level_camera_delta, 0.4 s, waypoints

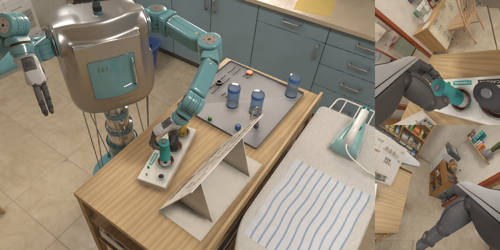R -430 699 792, 0 100 0, 43 0 -90, 96, tips 15 -12 123, 21 106 124, 4 106 125. L -92 998 869, 0 100 0, 96 0 28, 34, tips 15 -22 124, 24 -72 125, 6 -72 125. Base. Camera 1142, 0 72 70, 100 0 0

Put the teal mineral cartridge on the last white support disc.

R500500500 L500510500499500500485t502479495i499510498m500511497 B500500500
